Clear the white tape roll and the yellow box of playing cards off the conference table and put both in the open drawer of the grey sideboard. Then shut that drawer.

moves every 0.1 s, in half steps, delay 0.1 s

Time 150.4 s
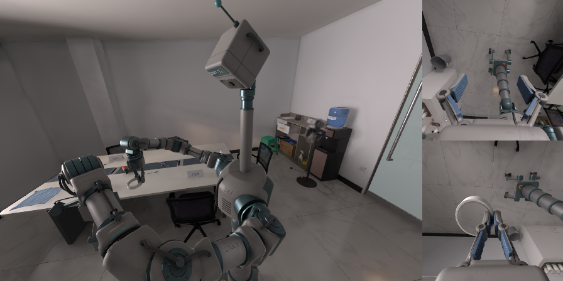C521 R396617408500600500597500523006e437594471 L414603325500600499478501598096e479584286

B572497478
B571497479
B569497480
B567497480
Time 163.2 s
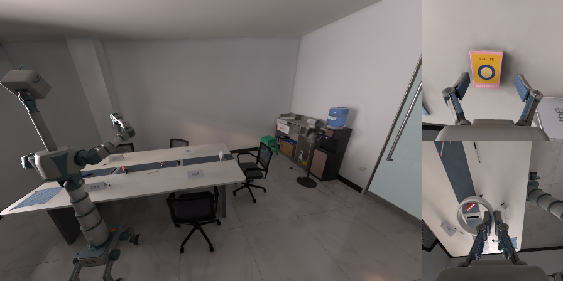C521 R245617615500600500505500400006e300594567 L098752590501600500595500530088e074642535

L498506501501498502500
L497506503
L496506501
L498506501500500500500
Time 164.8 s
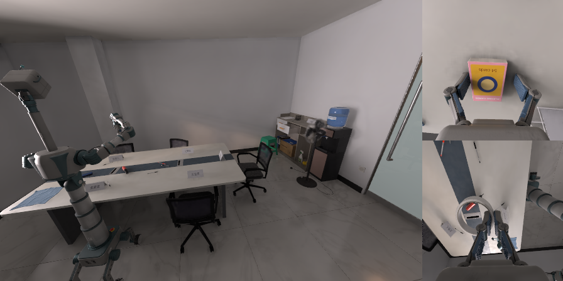C521 R245617615500600500505500400006e300594567 L097759591500600500595500531085e078647538

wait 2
L500490498
L500482498500500500460
L502484499500500500460
L502492499500500500460
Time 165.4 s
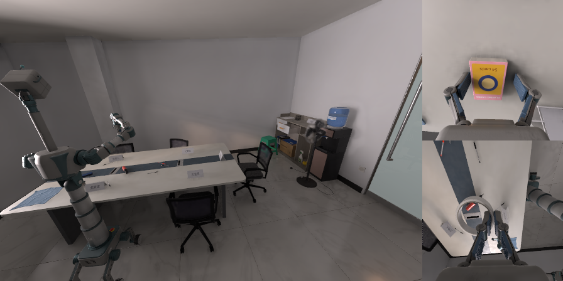C521 R245617615500600500505500400006e300594567 L096757591500600500595500531078e077646537

L502496499500500500460
L502496499500500502490
L502496499500500502490
L502496499500500500490
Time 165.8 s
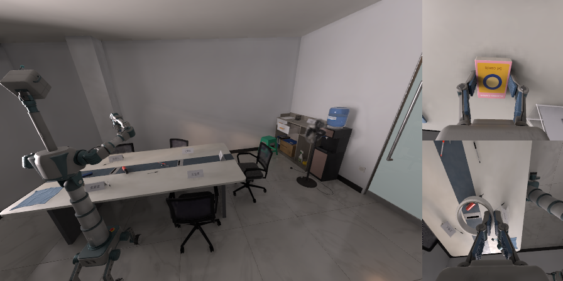C521 R245617615500600500505500400006e300594567 L097757591500600500595500531059e077646537

hold
hold
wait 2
L502472499
L502442499502498500500
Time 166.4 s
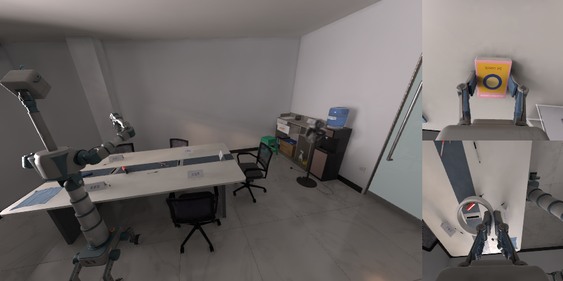C521 R245617615500600500505500400006e300594567 L097757591500600500595500531059e076645536

L504416499
L507402498
L514396503e480452483
L522394510e487454493
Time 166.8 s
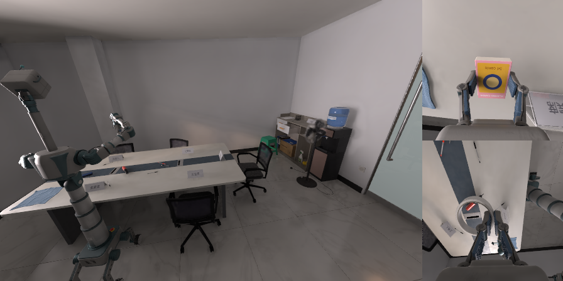C521 R245617615500600500505500400006e300594567 L097739591500600501595500531059e070635531

L531396516e495458503
L539400518
L550406525498502500500
L558412531
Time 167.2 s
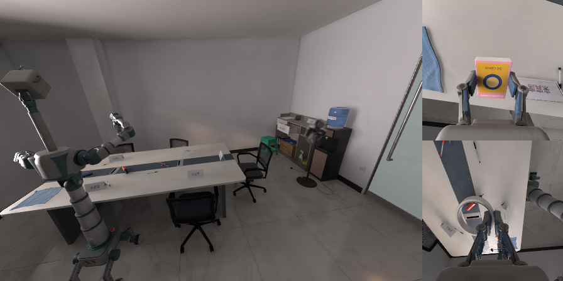C521 R245617615500600500505500400006e300594567 L102720594500600501595500531059e069628530

L568420535
L573428538
L571440536
L566450533e539480553
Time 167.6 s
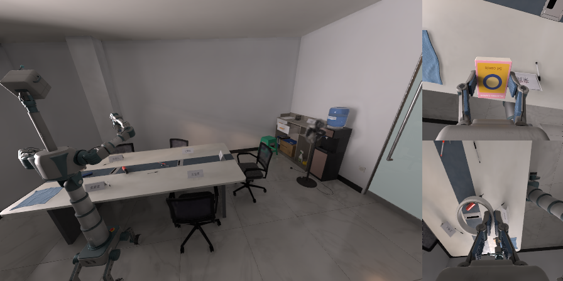C521 R245617615500600500505500400006e300594567 L116703602500600501595500531059e073623537

L555460528
L542470521
L524482510
hold
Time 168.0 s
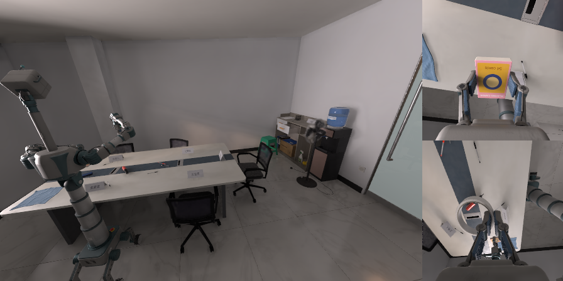C521 R245617615500600500505500400006e300594567 L127695608500600500595500531059e079620546

hold
hold
hold
hold
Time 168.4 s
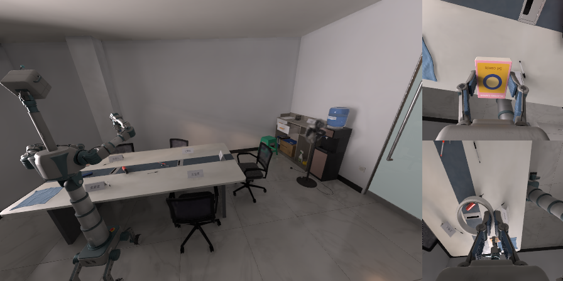C521 R245617615500600500505500400006e300594567 L128695609500600500595500531059e080620547

L500498498
hold
L501498496
L501496496
hold
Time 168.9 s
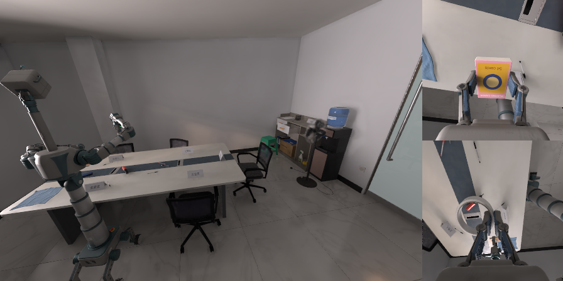C521 R245617615500600500505500400006e300594567 L128695609500600500595500531059e080620547

hold
B500496497
B499490491
B497483484
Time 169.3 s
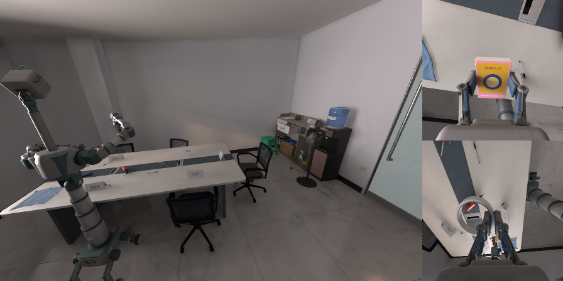C521 R246616615500600500505500400006e301594567 L129695609500600500595500530059e080620547

B496476478
B495469472
B494463466
B493457460
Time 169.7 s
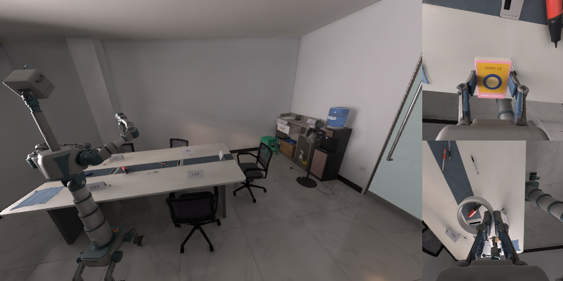C521 R266616610500600500498500400006e317594559 L149695612500600500597500523059e095620554

B492452455
B490447451
B489443446
B488439442
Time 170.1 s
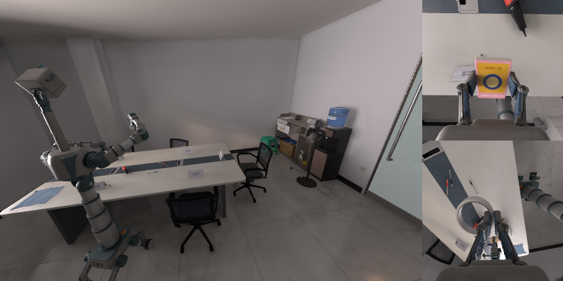C521 R305617597500600500484500401006e345594540 L189695616500600500600500509059e125620565

B487435438
B486432436
B486430434
B486428433
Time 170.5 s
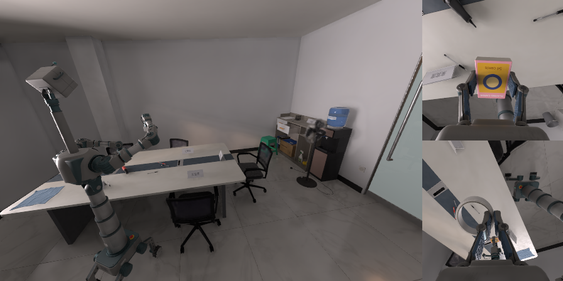C521 R351617571500600500466500406006e380594509 L241695611500600500600500491059e167620572

B486428432
B486428432
B486429433
B486430434
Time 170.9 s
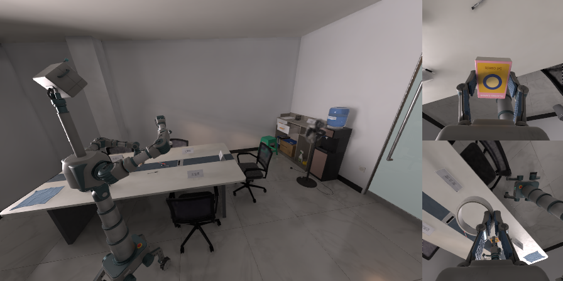C521 R397617534500600500447500415006e411594468 L297695595500600500596500471059e215620572

B486432436
B487435439
B488438442
B489443446
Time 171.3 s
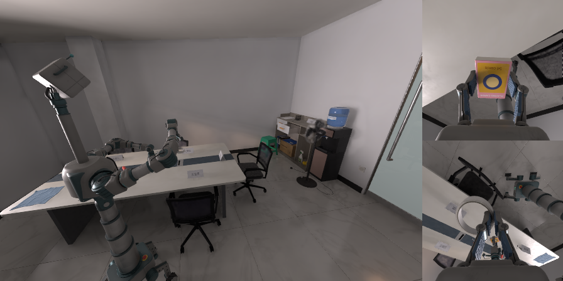C521 R431617491500600500433500426006e433594423 L344695569500600500589500453059e260620563

B490447449
B491452454
B493457460
B494463465
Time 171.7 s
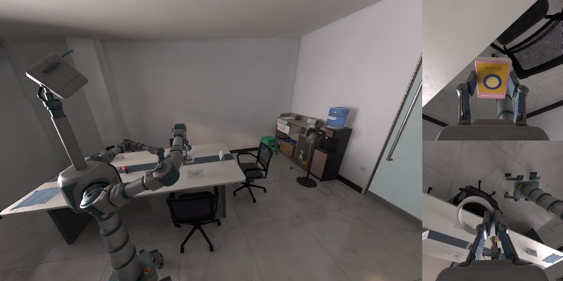C521 R453617450500600501422500438006e445594378 L380695542500600501580501440059e300620546

B495469471
B496476478
B497483484
B499490490
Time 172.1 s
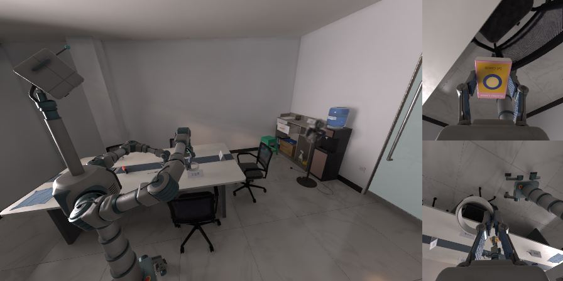C521 R460617432500600501418500443006e447594363 L393695528500600501576501435059e313620539

hold
B502498501
B505495502
B509491503
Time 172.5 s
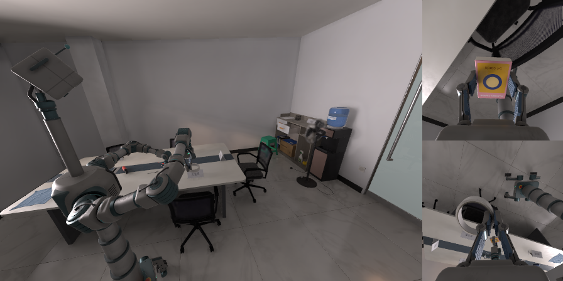C521 R461616431500600500417500444006e448594359 L395695527500600500575500434059e317620537

B512487504
B515484504
B519481505
B522478506
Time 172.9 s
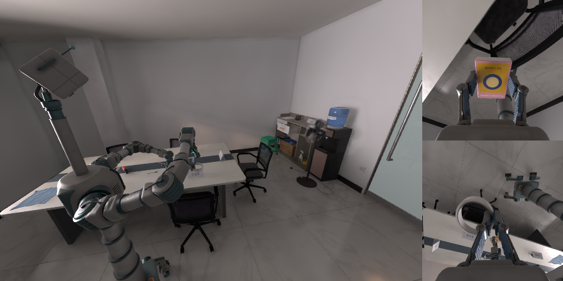C521 R470616430500600500418500443006e458594357 L403695526500600500576500435059e326620535

B525475507
B528473508
B531470508
B533467509
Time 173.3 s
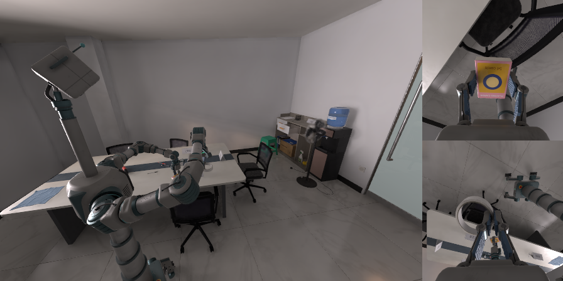C521 R484617430500600500419500442006e471594357 L415695525500600500577500436059e335620532

B536464510
B539462510
B541459511
B543457512
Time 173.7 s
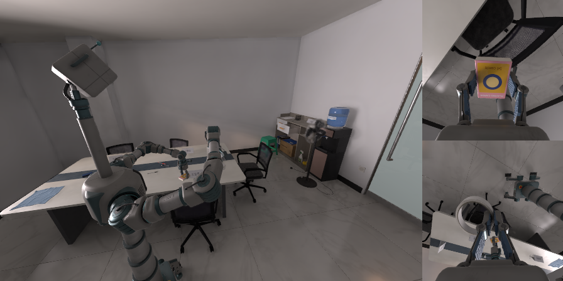C521 R507616431500600500421500439006e500594357 L435695523500600500579500439059e358620527

B545455512
B547454512
B548452513
B550451514
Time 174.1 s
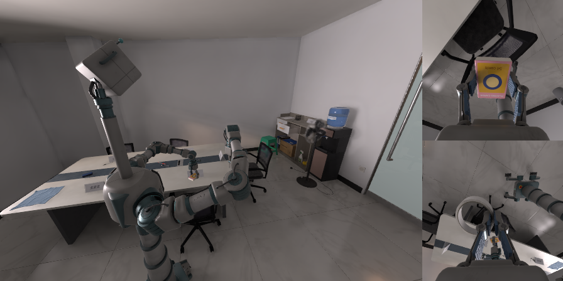C521 R531617432500600500423500436006e521594358 L456695522500600500581500442059e374620524

B552449514
B552449514
B553448514
B554447515
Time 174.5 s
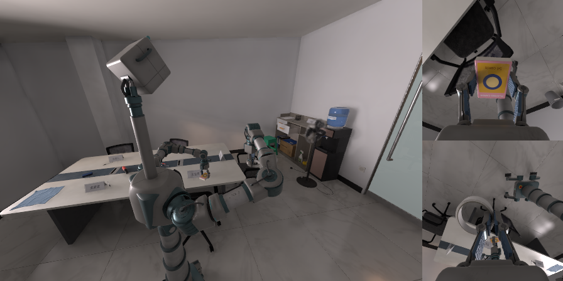C521 R560617435500600500426500433006e553594361 L481695521500600500584500445059e399620521

B555446515
B554446514
B554446514
B554447515
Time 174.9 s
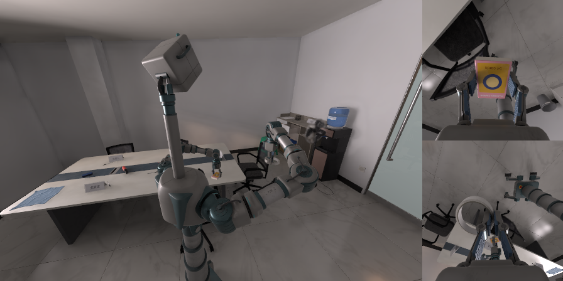C521 R591617439500600500429500430006e587594365 L508695522500600500586500449059e426620518

B554448515
B553448514
B552448514
B551450514
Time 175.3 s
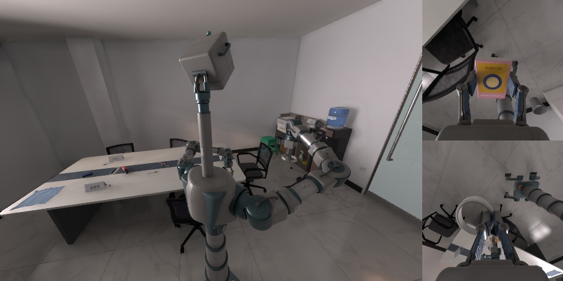C521 R620617445500600500432500427006e620594371 L534695524500600500588500453059e453620516

B550451513
B548452513
B546454513
B544456512
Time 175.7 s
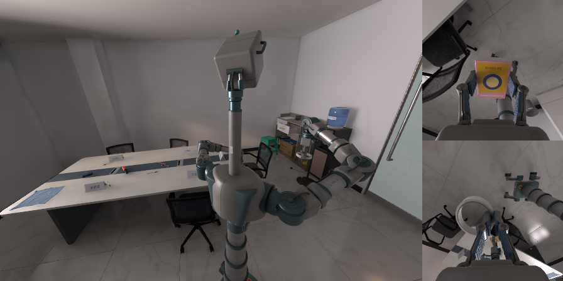C521 R651617452500600500435500424006e657594379 L561695527500600500590500457059e483620515

B543458511
B540460511
B538463510
B536465509
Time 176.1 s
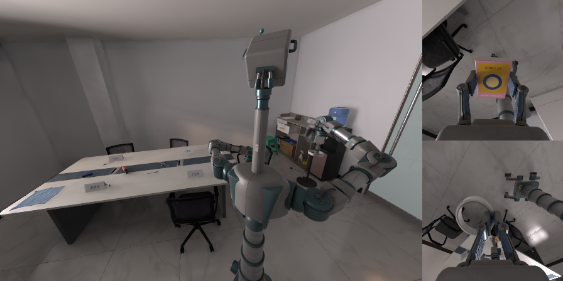C521 R674617457500600500438500422006e682594385 L582695530500600501591500460059e504620516

B533467509
B529470508
B527473507
B524476506
